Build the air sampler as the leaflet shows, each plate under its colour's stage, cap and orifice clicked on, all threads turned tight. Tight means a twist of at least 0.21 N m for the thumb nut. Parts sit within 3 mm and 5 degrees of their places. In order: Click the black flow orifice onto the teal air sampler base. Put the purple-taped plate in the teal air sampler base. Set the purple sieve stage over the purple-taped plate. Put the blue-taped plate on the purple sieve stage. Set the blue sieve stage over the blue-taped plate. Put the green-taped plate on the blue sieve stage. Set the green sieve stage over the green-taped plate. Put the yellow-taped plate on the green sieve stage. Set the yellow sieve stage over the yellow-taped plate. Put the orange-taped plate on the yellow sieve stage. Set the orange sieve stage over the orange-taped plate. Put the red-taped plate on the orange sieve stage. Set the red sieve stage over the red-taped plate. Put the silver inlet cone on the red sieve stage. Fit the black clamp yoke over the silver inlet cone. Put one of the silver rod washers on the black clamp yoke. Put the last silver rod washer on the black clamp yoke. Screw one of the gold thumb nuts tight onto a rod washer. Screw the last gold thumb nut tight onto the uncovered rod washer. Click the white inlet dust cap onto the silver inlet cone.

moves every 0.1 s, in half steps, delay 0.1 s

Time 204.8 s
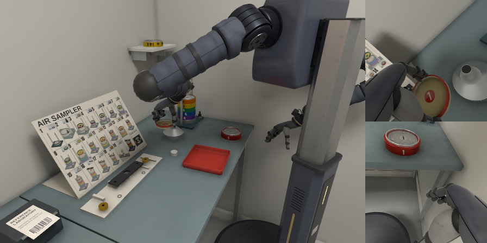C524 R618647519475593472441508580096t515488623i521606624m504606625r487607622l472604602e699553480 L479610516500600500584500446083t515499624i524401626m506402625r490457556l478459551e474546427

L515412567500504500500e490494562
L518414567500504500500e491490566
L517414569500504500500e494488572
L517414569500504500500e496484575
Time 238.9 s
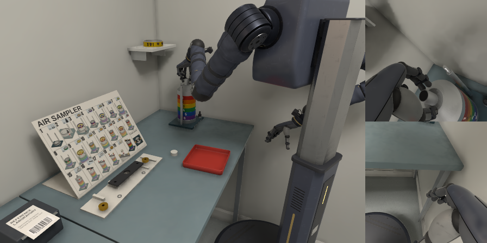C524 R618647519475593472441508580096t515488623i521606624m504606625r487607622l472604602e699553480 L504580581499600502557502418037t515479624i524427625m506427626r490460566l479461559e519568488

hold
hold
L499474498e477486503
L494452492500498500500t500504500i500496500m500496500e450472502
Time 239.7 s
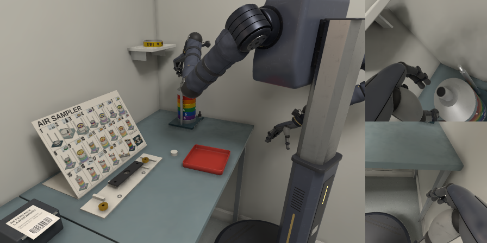C524 R618647519475593472441508580096t515488623i521606624m504606625r487607622l472604602e699553480 L496571573498600502561503421053t515487624i524419625m506419626r490460566l479461559e503564481

L434538417499490498500
L438546419500490500500
L441550420500490500500
L442552418500490500500
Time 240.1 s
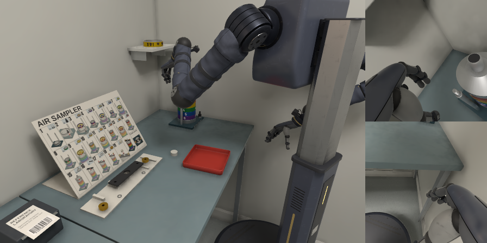C524 R618647519475593472441508580096t515488623i521606624m504606625r487607622l472604602e699553480 L481580555499600502567502425054t515488624i524419625m506418626r490460566l479461559e498571462

L446554417499490498500
L450554415499490498500
L454554414500490500500
L454554414500488500500
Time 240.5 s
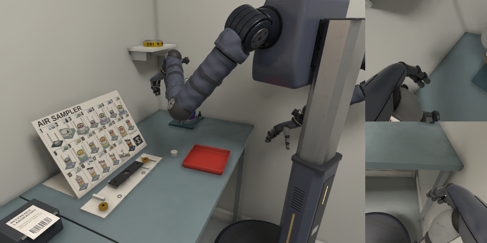C524 R618647519475593472441508580096t515488623i521606624m504606625r487607622l472604602e699553480 L469591537499600502572502431054t515488624i524419625m506418626r490460566l479461559e497575442

L454554414498488501500
L454554411497490500500
L460552409499490498500
L463548406500490500500e510484410
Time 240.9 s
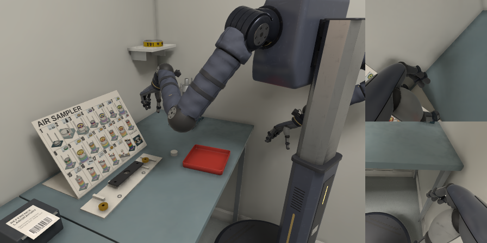C524 R618647519475593472441508580096t515488623i521606624m504606625r487607622l472604602e699553480 L459603518499600501577501437054t515488624i524419625m506418626r490460566l479461559e499574424

L465540402500490500500
L467532398500490500500
L472530394500490500500
L476528394500490500500
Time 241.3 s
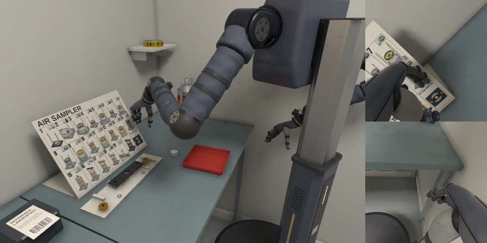C524 R618647519475593472441508580096t515488623i521606624m504606625r487607622l472604602e699553480 L452611496499600501582501443054t515488624i524419625m506418626r490460566l479461559e502569404

L480528393499488498500
L483528393497488500500
L486530393498488501500
L486530393500488500500
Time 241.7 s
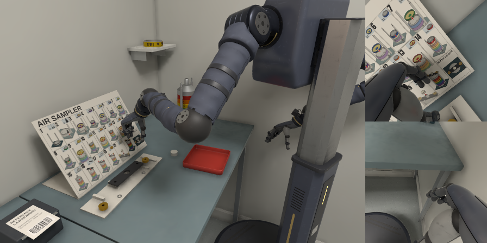C524 R618647519475593472441508580096t515488623i521606624m504606625r487607622l472604602e699553480 L447617473500600501586501450054t515488624i524419625m506418626r490460566l479461559e509562388

L487528395499488498500
L488526402497490500500
L491522422498492501500
L493516447500494500500
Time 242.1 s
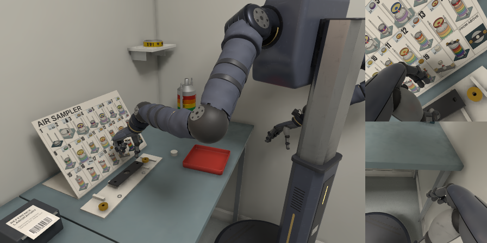C524 R618647519475593472441508580096t515488623i521606624m504606625r487607622l472604602e699553480 L445623451500600500590500457054t515488624i524419625m506418626r490460566l479461559e516556378

L496508473
hold
L500500500
hold
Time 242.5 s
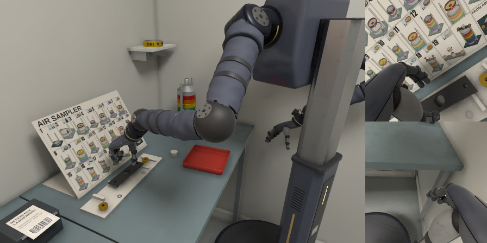C524 R618647519475593472441508580096t515488623i521606624m504606625r487607622l472604602e699553480 L444625446500600500591500458054t515488624i524419625m506418626r490460566l479461559e517555377

L501502502
L501518502498500501500
L501536502494500502500
L503542500
L501538502497500503500
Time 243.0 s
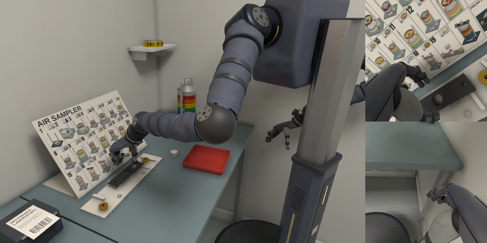C524 R618647519475593472441508580096t515488623i521606624m504606625r487607622l472604602e699553480 L444630446499600498591500458054t515488624i524419625m506418626r490460566l479461559e518559379

L501534502
L503528500
L501516502
L500506500
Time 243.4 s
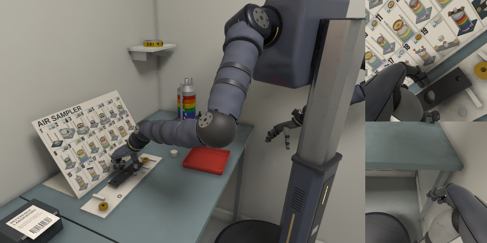C524 R618647519475593472441508580096t515488623i521606624m504606625r487607622l472604602e699553480 L444637446498600497591500458054t515488624i524419625m506418626r490460566l479461559e519562382

hold
Lt500494500i500504500m500505500
Li500505500
Lt500494500i500505500m500506500
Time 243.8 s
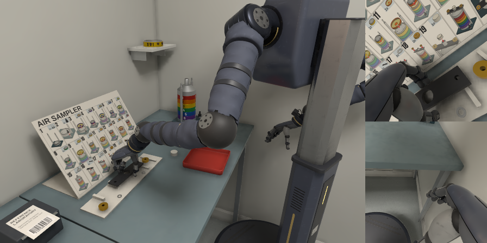C524 R618647519475593472441508580096t515488623i521606624m504606625r487607622l472604602e699553480 L444637446498600497591500458047t515484624i524422625m506422626r490460566l479461559e519562382

Lt500496500i500505500m500506500
Lt500496500i500505500m500506500
Lt500496500i500505500m500506500
Lt500501500i500502500m500500499
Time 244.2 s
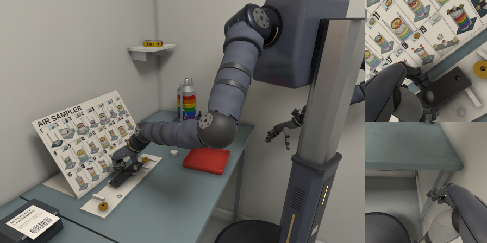C524 R618647519475593472441508580096t515488623i521606624m504606625r487607622l472604602e699553480 L444637446498600497591500458039t515481625i524427625m506427626r490460566l479461559e519562382

Lt500492498i499503499m500504498r500500499l500500499
Lt501482496i499507498m500508497r500500497l501500497
Lt502475494i499510498m499512497
Lt502477495r500500497l501499497
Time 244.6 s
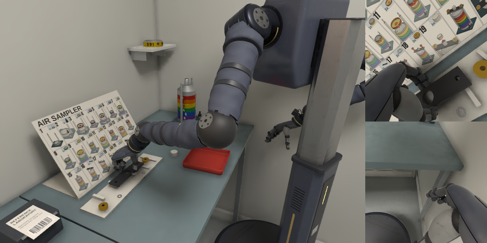C524 R618647519475593472441508580096t515488623i521606624m504606625r487607622l472604602e699553480 L444637446498600497591500458037t515480624i524427625m507428625r490460563l479461557e519562382

Li499511498r500500497l501499497
Lm500512496
Lr500500497l500500498
hold
L500494500r500499497l500500498
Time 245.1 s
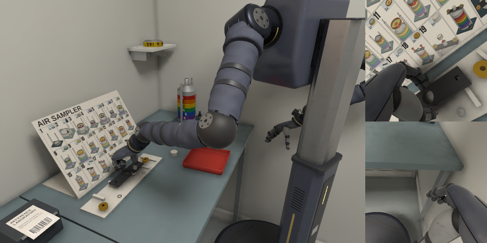C524 R618647519475593472441508580096t515488623i521606624m504606625r487607622l472604602e699553480 L444637446498600497591500458036t516479624i524428625m506428625r490460560l479460554e519562382

L500476503
L501454507
L503436529t501477494r499499498l500499499
L504426556e471492505
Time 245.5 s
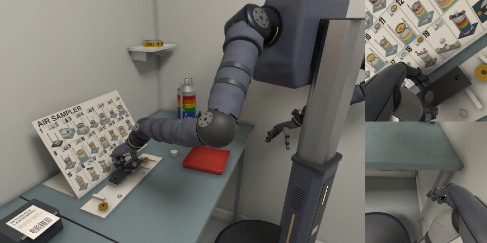C524 R618647519475593472441508580096t515488623i521606624m504606625r487607622l472604602e699553480 L444630447498600497591500459036t516479624i524428625m507428625r491459558l479460552e518560380

L505436580
L507450595
L507454602r500499499l500499499
L509456601502502499500
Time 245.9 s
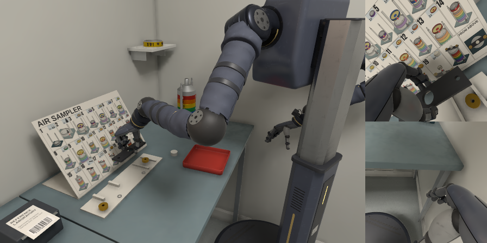C524 R618647519475593472441508580096t515488623i521606624m504606625r487607622l472604602e699553480 L446617465498600497591500459036t515479624i524428625m507428625r490458556l478459551e510564389

L509456601
L510456599
L515456598
L519456597
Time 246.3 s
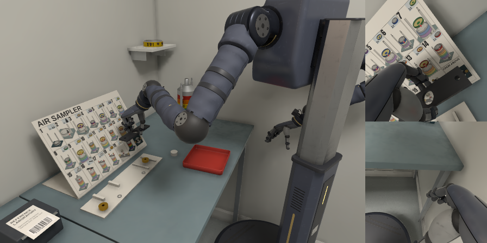C524 R618647519475593472441508580096t515488623i521606624m504606625r487607622l472604602e699553480 L448608487499600498591500458036t515479624i524428625m507428625r490457556l478458550e502570406

L524454596502500499500
L528454596
L531454596
L532454595
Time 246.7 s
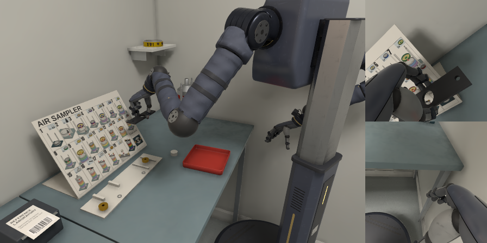C524 R618647519475593472441508580096t515488623i521606624m504606625r487607622l472604602e699553480 L454598508499600498591500458036t515479624i524428625m507428625r490457556l478458550e498574427

L535454592
L540454591
L544456587502502499500
L549456586
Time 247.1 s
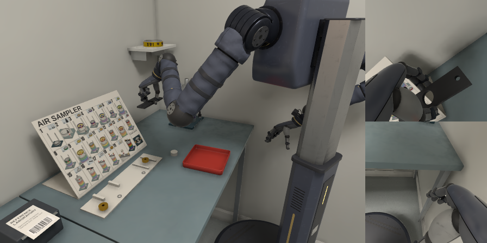C524 R618647519475593472441508580096t515488623i521606624m504606625r487607622l472604602e699553480 L462588528499600498591500458036t515479624i524428625m507428625r490457556l478458550e497574448

L549454586e504480592
L549454586
L552454584
L558456582e508466583
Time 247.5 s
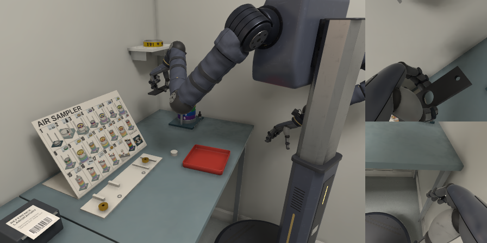C524 R618647519475593472441508580096t515488623i521606624m504606625r487607622l472604602e699553480 L473579546500600498590500457036t515479624i524428625m507428625r490457556l478458550e500569469

L562456581503500500500e492450573
L563460578e484438569
L567470577e490436567
L571480576e508446568
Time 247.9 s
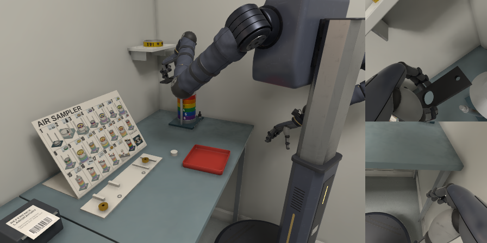C524 R618647519475593472441508580096t515488623i521606624m504606625r487607622l472604602e699553480 L487570564499600499591500457036t515479624i524428625m507428625r490457556l478458550e498557484

L572492573e533462566
L568504569502502499500
L550516550
L528524526
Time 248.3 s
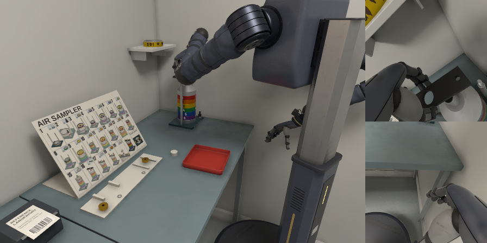C524 R618647519475593472441508580096t515488623i521606624m504606625r487607622l472604602e699553480 L502569579500600499590500457036t515479624i524428625m507428625r490457556l478458550e506551496

L512518508
L500506500
hold
hold
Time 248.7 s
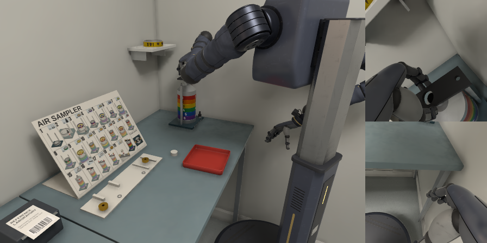C524 R618647519475593472441508580096t515488623i521606624m504606625r487607622l472604602e699553480 L504572581500600500590500457036t515479624i524428625m507428625r490457556l478458550e508552497

hold
L500504500
L498508501498500501500
L498512501
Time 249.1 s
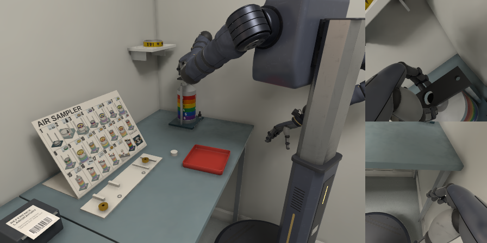C524 R618647519475593472441508580096t515488623i521606624m504606625r487607622l472604602e699553480 L504573581500600500590500457036t515479624i524428625m507428625r490457556l478458550e508552497

L498510501
L500510500
L500510500
L500510500
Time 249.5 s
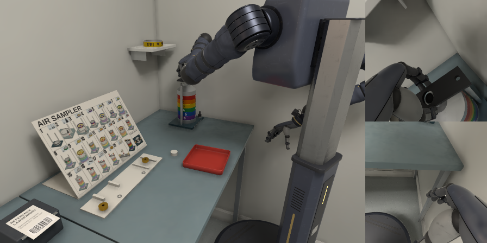C524 R618647519475593472441508580096t515488623i521606624m504606625r487607622l472604602e699553480 L504575582499600499590500457036t515479624i524428625m507428625r490457556l478458550e508553496

L500510500
L502512499
L502512499
L500510500
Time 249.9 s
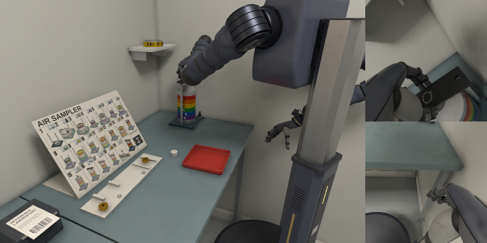C524 R618647519475593472441508580096t515488623i521606624m504606625r487607622l472604602e699553480 L504578581499600499590500457036t515479624i524428625m507428625r490457556l478458550e509554496

L500510500
L500510500
L500510500
L500510500
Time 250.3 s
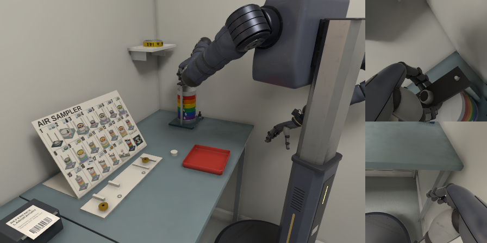C524 R618647519475593472441508580096t515488623i521606624m504606625r487607622l472604602e699553480 L504580582499600499590500457036t515479624i524428625m507428625r490457556l478458550e509555495

L500512500
L500512500
L500512500
L500500500
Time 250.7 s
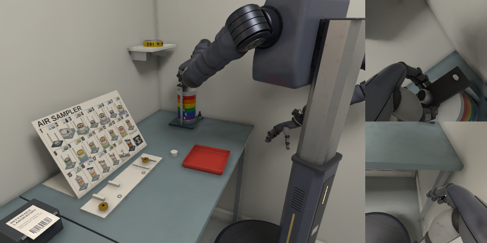C524 R618647519475593472441508580096t515488623i521606624m504606625r487607622l472604602e699553480 L504582582499600500590501457036t515479624i524428625m507428625r490457556l478458550e509556495

hold
hold
hold
hold
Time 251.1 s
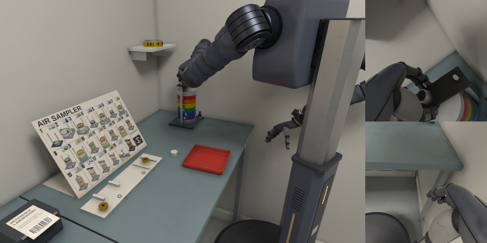C524 R618647519475593472441508580096t515488623i521606624m504606625r487607622l472604602e699553480 L504582582499600499590500457036t515479624i524428625m507428625r490457556l478458550e509555495

hold
hold
L499504498
L499506498
hold
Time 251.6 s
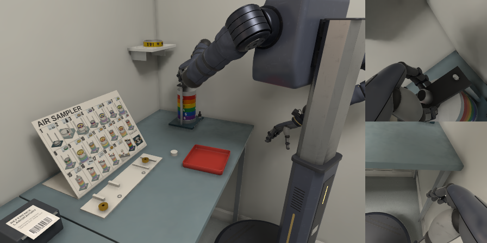C524 R618647519475593472441508580096t515488623i521606624m504606625r487607622l472604602e699553480 L504582582499600500590501457036t515479624i524428625m507428625r490457556l478458550e509556495

hold
L499508498
L499506498
L498504501
hold
L500502497t503477494m499511497
L502502499
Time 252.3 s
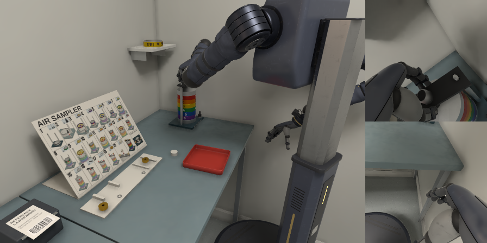C524 R618647519475593472441508580096t515488623i521606624m504606625r487607622l472604602e699553480 L504582582499600499590500457036t515479624i524428625m507428625r490457556l478458550e509556495

hold
L500496500
L500496497501500502500
L500500497
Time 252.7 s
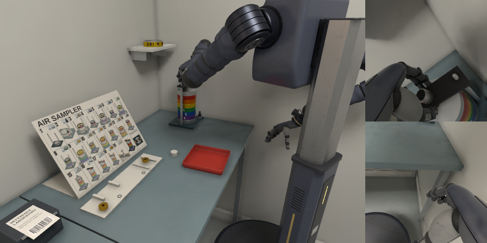C524 R618647519475593472441508580096t515488623i521606624m504606625r487607622l472604602e699553480 L504582581499600499590500457036t515479624i524428625m506428626r490457556l478458550e509556495

L499506498
L500508500
L500508500
L502506499
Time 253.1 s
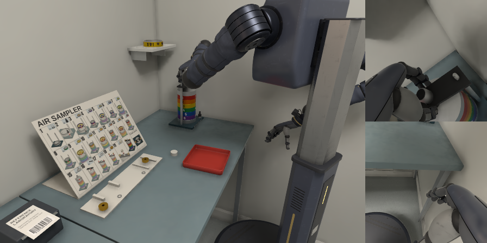C524 R618647519475593472441508580096t515488623i521606624m504606625r487607622l472604602e699553480 L504583581499600500590501457036t515479624i524428625m506428625r490457556l478458550e509556494

L502508499500502500500
L500510500
L500510500498502501500
L502510499500502503500
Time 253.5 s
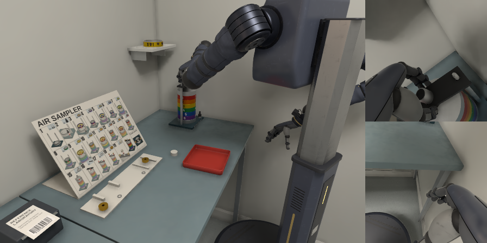C524 R618647519475593472441508580096t515488623i521606624m504606625r487607622l472604602e699553480 L504583581498600500590502456036t516479624i524428625m506428625r490457556l478458550e509557494

L500510500500500503500
L500508500498500504500
L502508499499502506500
L499508498499502506500
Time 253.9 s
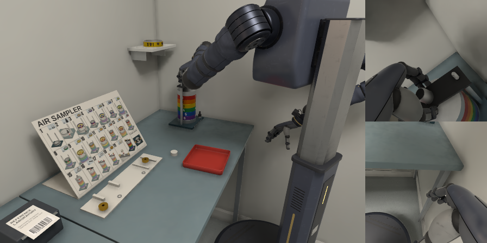C524 R618647519475593472441508580096t515488623i521606624m504606625r487607622l472604602e699553480 L504583581494600500589506455036t516479624i524428625m506428625r490457556l478458550e509557494

L498500501500498497500
L498500501499498496500
hold
hold
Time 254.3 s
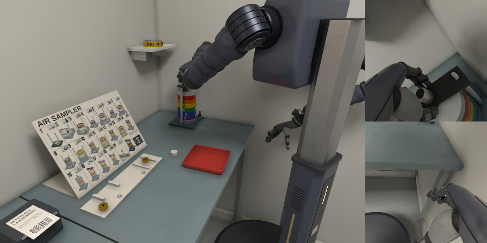C524 R618647519475593472441508580096t515488623i521606624m504606625r487607622l472604602e699553480 L504583581494600500589506455036t516479624i524428625m506428625r490457556l478458550e509557494

Lt501478494
hold
hold
hold
hold
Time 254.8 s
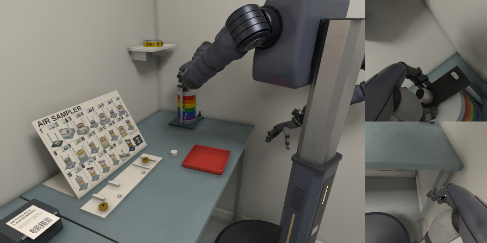C524 R618647519475593472441508580096t515488623i521606624m504606625r487607622l472604602e699553480 L504583581494600500589506455036t516479624i524428625m506428625r490457556l478458550e509557494

Lt500489498i499506499m500506499
Lt501500500i500501500m500501500
Lt500501500i500498500m500499500
Lt500502500i500497500m500497500
Lt500503500i500496500m500496500
